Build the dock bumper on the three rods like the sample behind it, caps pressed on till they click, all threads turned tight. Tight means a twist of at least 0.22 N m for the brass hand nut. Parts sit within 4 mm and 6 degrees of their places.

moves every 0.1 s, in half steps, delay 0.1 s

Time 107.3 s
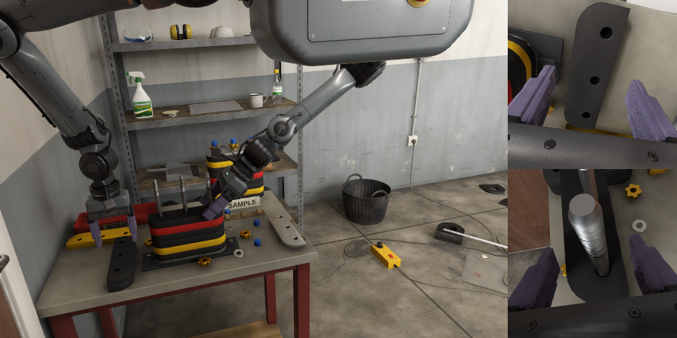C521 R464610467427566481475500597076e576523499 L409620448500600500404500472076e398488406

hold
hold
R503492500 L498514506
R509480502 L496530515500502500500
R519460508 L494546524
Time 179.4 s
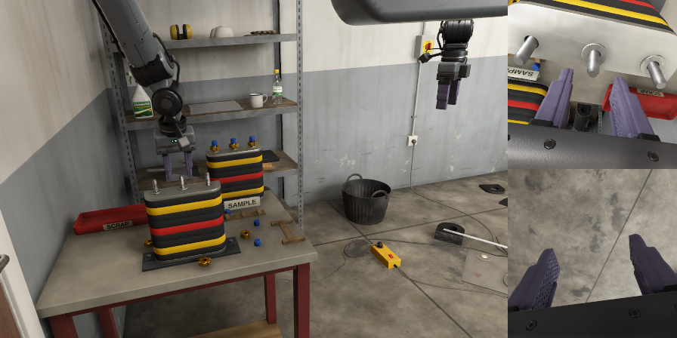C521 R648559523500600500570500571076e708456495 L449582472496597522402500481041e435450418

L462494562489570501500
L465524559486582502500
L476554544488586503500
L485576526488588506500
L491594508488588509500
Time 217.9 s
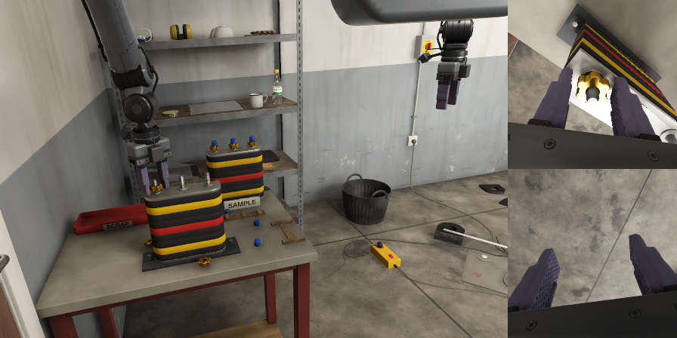C521 R648559523500600500570500571076e708456495 L435591462500600500557500582042e434456424

L500500497500386500500
L500500500500386500500
L500500500500386500500
L499500502500386500500
L500500500500386500500
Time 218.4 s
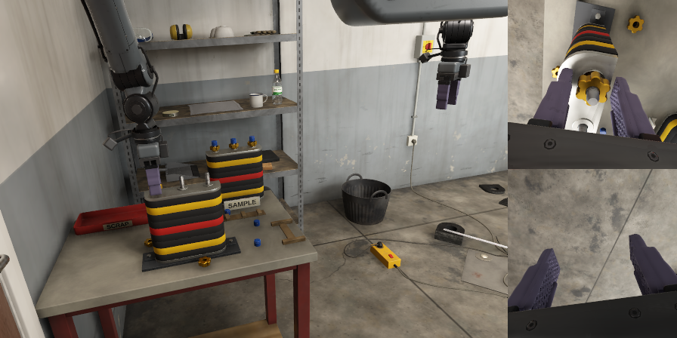C521 R648559523500600500570500571076e708456495 L435591462500600500453500589042e434456424

L500500500500386500500
L500500500500386500500
L500500500500386500500
L500500500500386500500
L500500500500386500500
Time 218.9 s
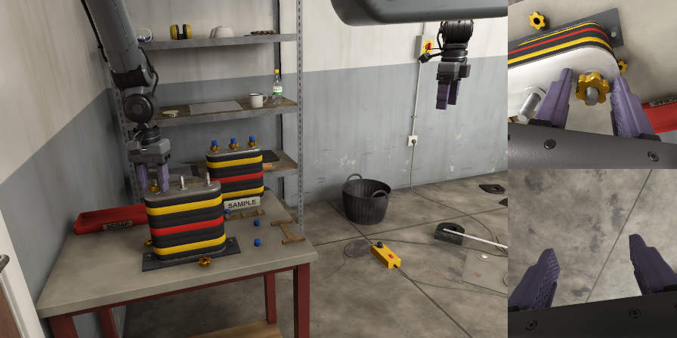C521 R648559523500600500570500571076e708456495 L435591462500600500400500500042e434456424

L500500500500386500460
L500500500501388498460
L500500500501396498460
L500500500500442500461
L500500500500498500500
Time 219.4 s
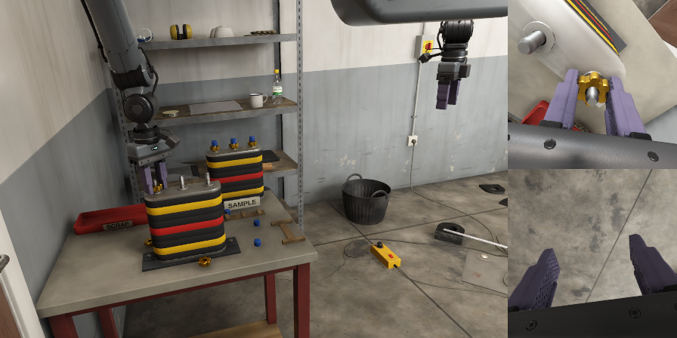C521 R648559523500600500570500571076e708456495 L435591462500600500439500421031e434456424

L500500500500546500500
L500500500500582500500
L500500500500602500500e498504496
L500500500500610500500
L500500500500614500500
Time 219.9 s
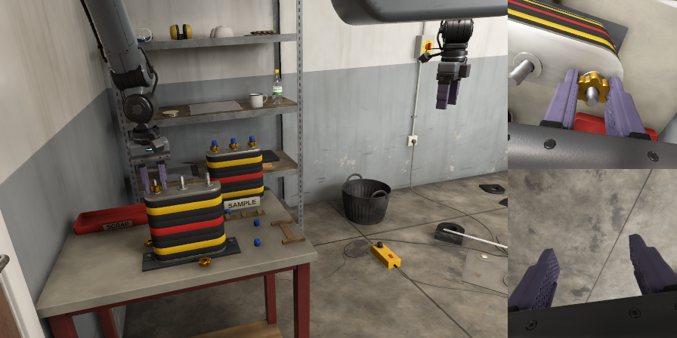C521 R648559523500600500570500571076e708456495 L435591462500600500401500485031e434456423

L500500500500614500500
L500500500500614500500
L500500500500614500500
L500500500500614500500
L500500500500614500500
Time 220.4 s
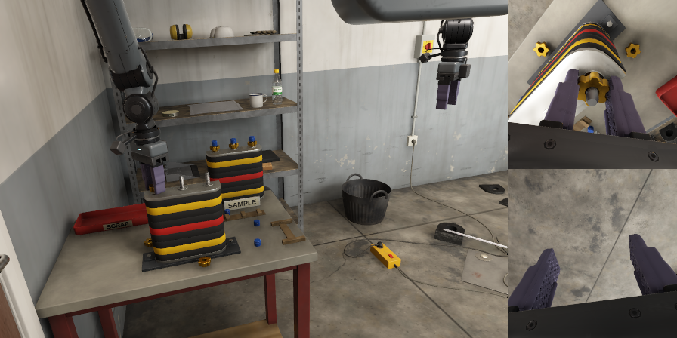C521 R648559523500600500570500571076e708456495 L435591462500600500441500581031e434456424

L500500500500614500500
L500500500500614500500
L500500500500614500500
L500500500500614500500
L500500500500614500500
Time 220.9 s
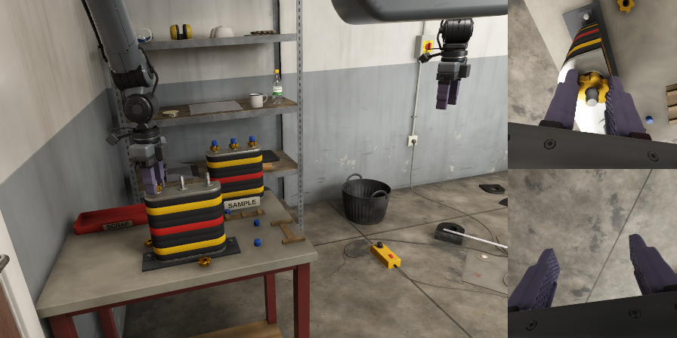C521 R648559523500600500570500571076e708456495 L435591462500600500544500590031e434456425

L501500498500614500500
L501500498500612500500
L501500498501614498500
L501500498501614498500e500502497
L500500500500614500500
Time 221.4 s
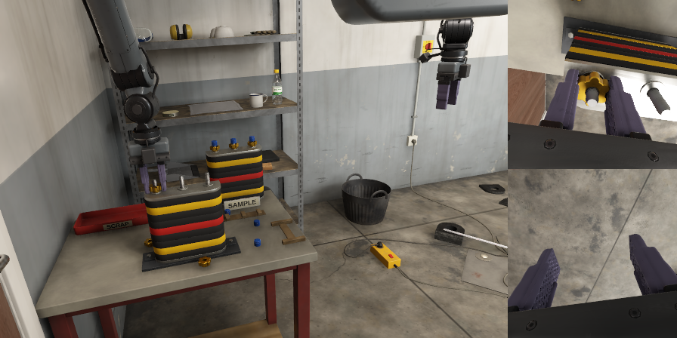C521 R648559523500600500570500571076e708456495 L435591462500600500600500503031e434455425

L500500500500614500500
L500500500500614500500
L498500499500614500500
L498500499500606500511
L498498499500566500500
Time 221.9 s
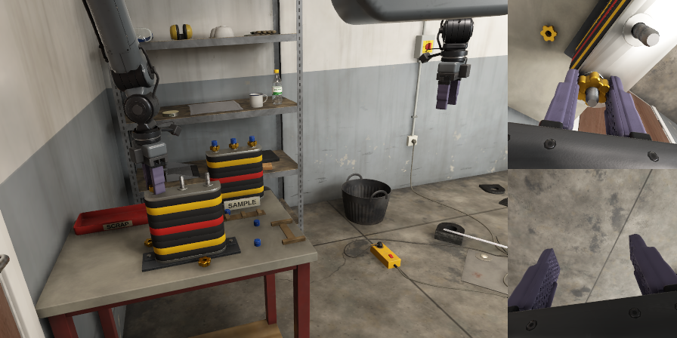C521 R649559523500600500570500571076e708456495 L435591462500600500551500414031e434455426

hold
L498498499500504500500
hold
L502500501
hold
hold
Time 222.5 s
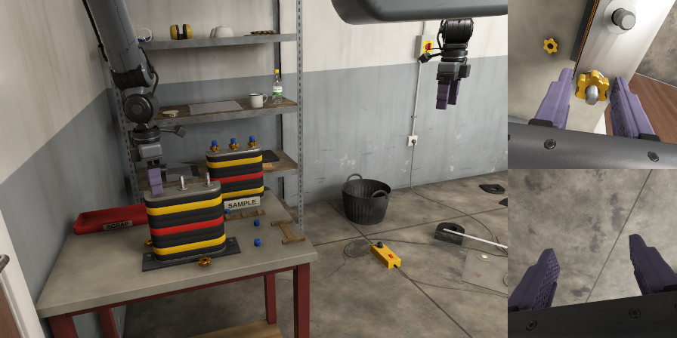C521 R648559523500600500570500571076e708456495 L435591462500600500541500409042e434455426

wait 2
L500500500500454500500
L500502500500406500500
L500502500500392500500
L500500500500392500500
L500500500500390500500
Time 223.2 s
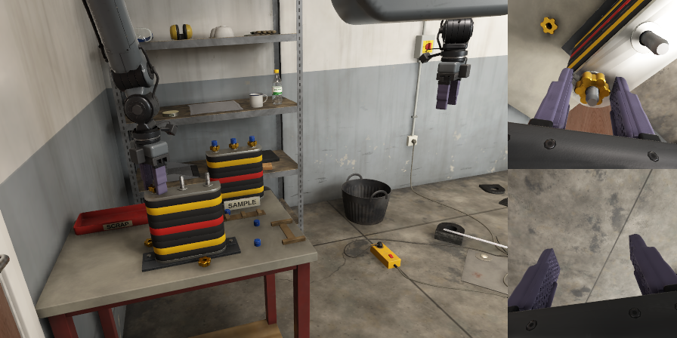C521 R648559523500600500570500571076e708456495 L435591462500600500589500453042e434455426

L500500500500390500500
L500500500500390500500
L500500500500392500500e500502490
L500500500500392500500
L500500500500392500500
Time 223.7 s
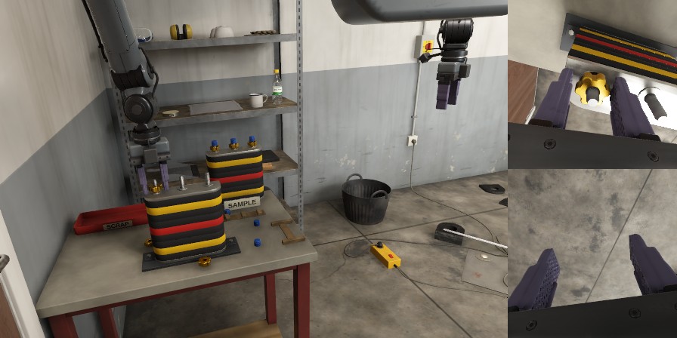C521 R648559523500600500570500571076e708456495 L435591462500600500584500553042e434456425

L500500500500390500500
L500500500500390500500
L500500500500390500500
L500500500500390500500
L500500500500392500500
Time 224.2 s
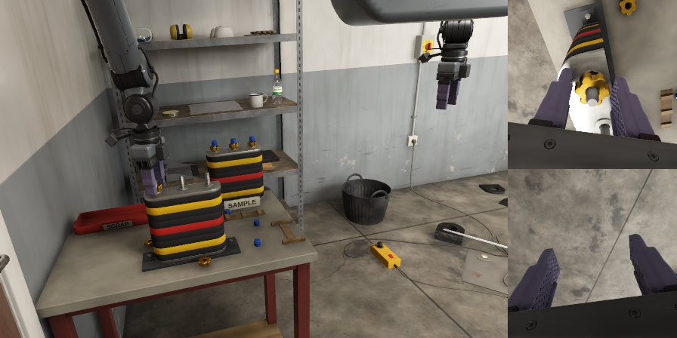C521 R648559523500600500570500571076e708456495 L435591462500600500496500600042e434456425

L500500500500392500500
L500500500500390500500
L500500500500390500460
L500500500500392500460
L500500500500398500460
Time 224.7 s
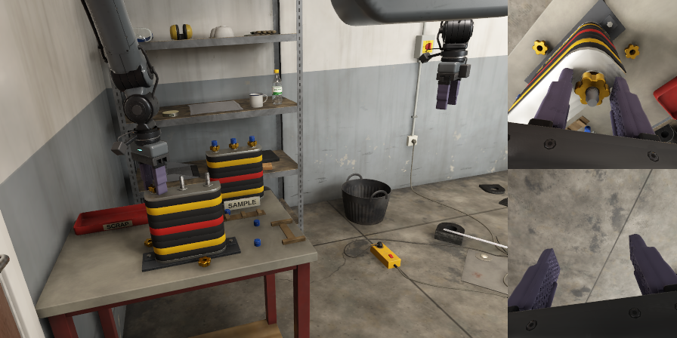C521 R648559523500600500570500571076e708456495 L435591462500600500411500546042e434456424

L500500500500436500500
L500500500500478500467
hold
hold
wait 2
L500500500500504500500
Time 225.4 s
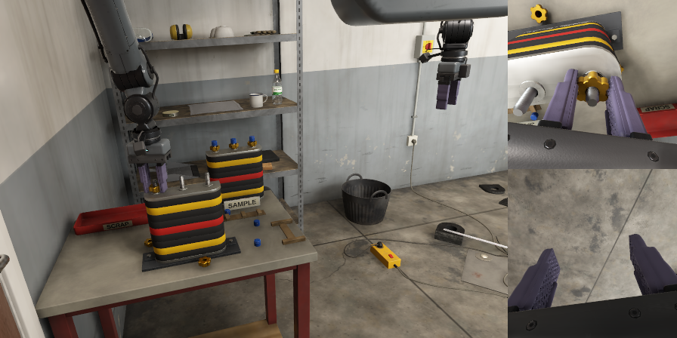C521 R648559523500600500570500571076e708456495 L435591462500600500400500509032e434456424

L500500500500512500500
L500500500500532500500
L500500500500550500500
L500500500500556500500
L500500500500558500500
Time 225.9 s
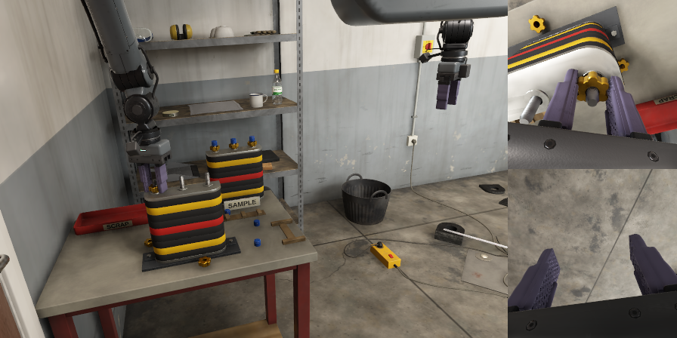C521 R648559523500600500570500571076e708456495 L435591462500600500407500537032e434456425

L500500500500558500500
L500500500500558500500
L500500500500558500500e499502494
L500500500500558500500
L500500500500558500500
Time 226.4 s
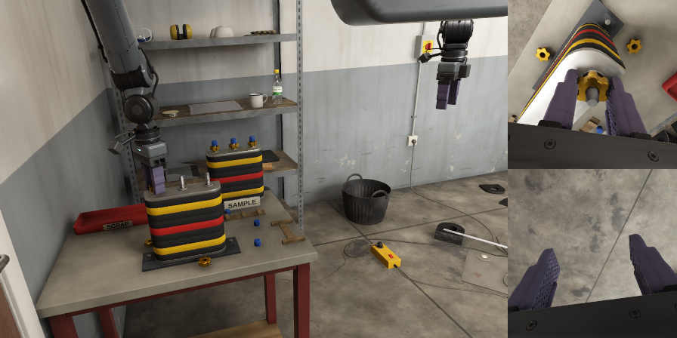C521 R648559523500600500570500571076e708456495 L435591462500600500441500580032e434456424

L500500500500558500500
L500500500500558500500
L500500500500558500500
L500500500500558500500
L500500500500558500500
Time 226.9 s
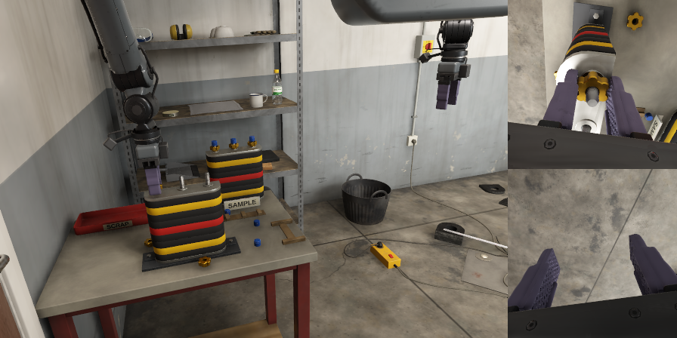C521 R648559523500600500570500571076e708456495 L435591462500600500492500600032e434456425

L500500500500558500500
L500500500500558500500
L500500500500558500500
L500500500500560500500
L500500500500560500500
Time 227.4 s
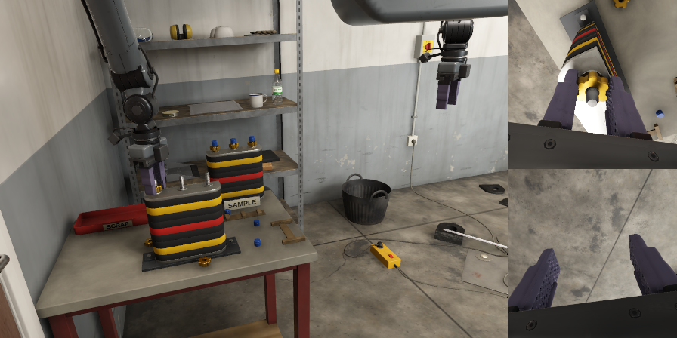C521 R648559523500600500570500571076e708456495 L435591462500600500546500589032e434456425

L500500500500500500500
hold
hold
hold
hold
hold
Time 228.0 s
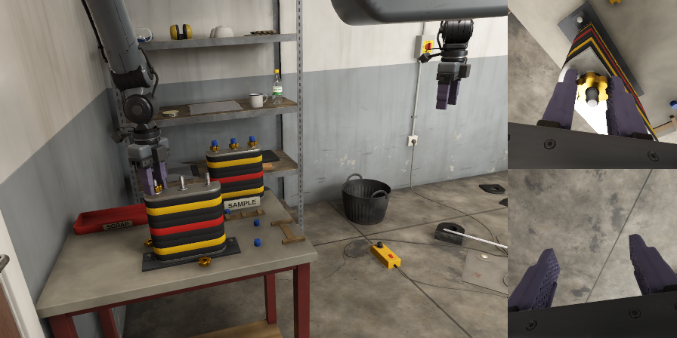C521 R648559523500600500570500571076e708456495 L435591462500600500550500586033e434456425

L500500500500522500500
L500500500500540500500
L500500500500528500500
hold
hold
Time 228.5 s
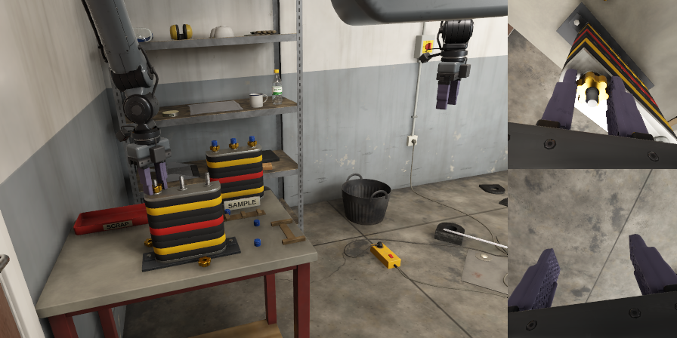C521 R648559523500600500570500571076e708456495 L435591462500600500564500577033e434456425

L500500500500504500510
L500500500500504500508
hold
hold
hold
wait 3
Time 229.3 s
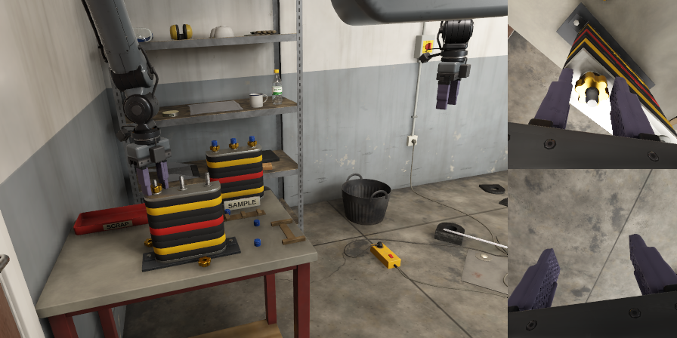C521 R648559523500600500570500571076e708456495 L435591462500600500566500576041e434456425

L500484500
L504466498500498500500
L512454491498486499500
L528450484498470496503
L548452471496450492500
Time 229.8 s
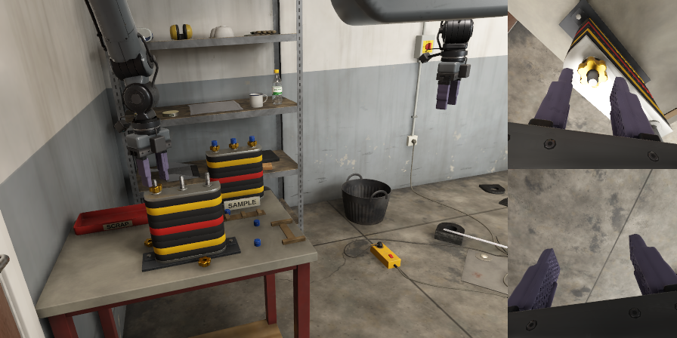C521 R648559523500600500570500571076e708456495 L438582460501600499557500582041e435448422

L565460462496432489500
L580474456495416486500
L585490452497406485500e511478470
L576510460501400486500
L560530471504400485500
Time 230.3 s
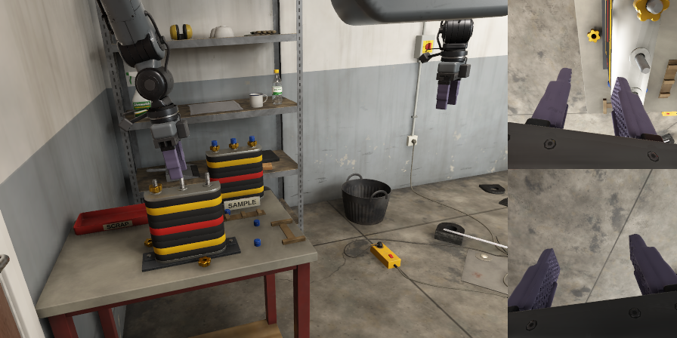C521 R648559523500600500570500571076e708456495 L458577448513599503479500598044e438440414

L539556482507400485500
L521578493508402486500
L507592501511402489500
L498602506513404493500
L494608505514418495500
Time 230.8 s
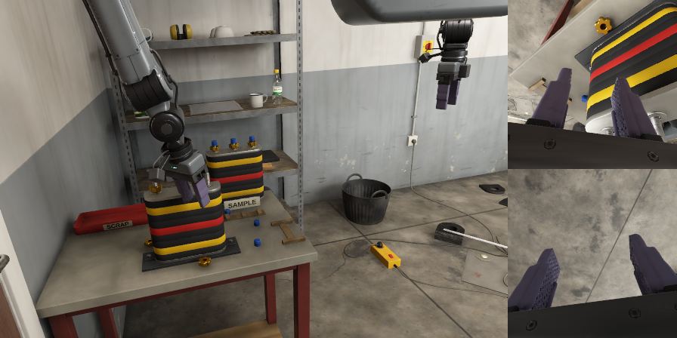C521 R648559523500600500570500571076e708456495 L464599447512596526408500540044e434459422

L495610504511434499500
L498602503507454501500
L499588504504472501500
L498566503
L499544502500498500500e515542519
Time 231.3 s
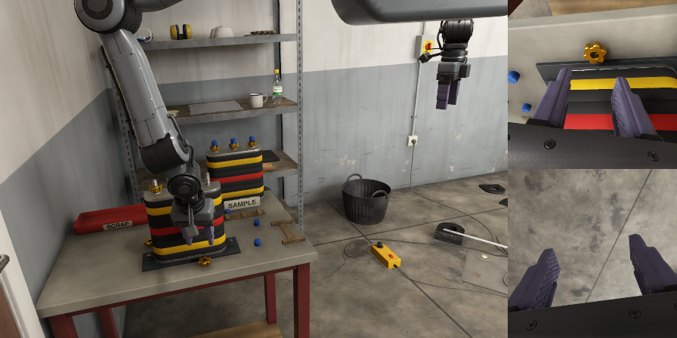C521 R649559523500600500570500571076e708456495 L463624447501594534400500503044e439488433

L497520500
L499506502
hold
hold
L499512502497500500500
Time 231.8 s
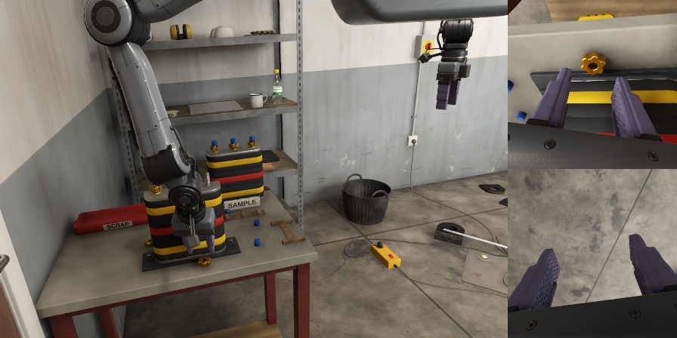C521 R648559523500600500570500571076e708456495 L463627447501594534400500503044e440490435

L499528504492498501500
L502544507487498500500
L501550508487500500500
L499544507490500500500
L499534507494500501500
